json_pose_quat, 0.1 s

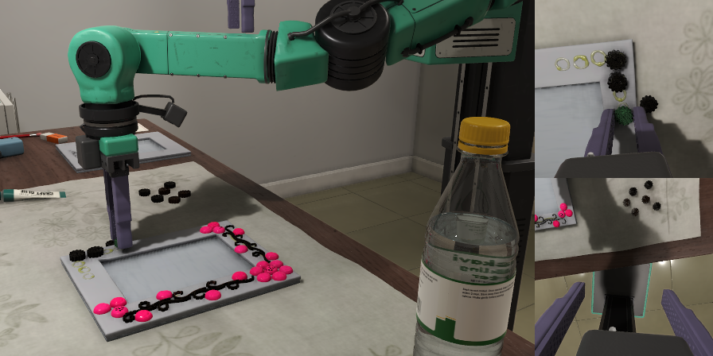R 391 10 1118, 0 0 -100, 0 -100 0, 80. L 597 189 865, 0 0 -100, 25 -97 0, 19. Camera 603 887 1171, -27 -91 -32, -96 28 0
{"right": {"position": [0.391, 0.010, 1.118], "rotation": [0.000, -1.000, 0.000, 0.001], "gripper": 0.080}, "left": {"position": [0.597, 0.189, 0.865], "rotation": [0.000, -0.992, -0.128, 0.001], "gripper": 0.019}}

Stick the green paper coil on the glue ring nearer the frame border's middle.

{"right": {"position": [0.390, 0.010, 1.118], "rotation": [0.000, -1.000, 0.000, 0.000]}, "left": {"position": [0.597, 0.188, 0.861], "rotation": [0.000, -0.992, -0.127, 0.000], "gripper": 0.017}}
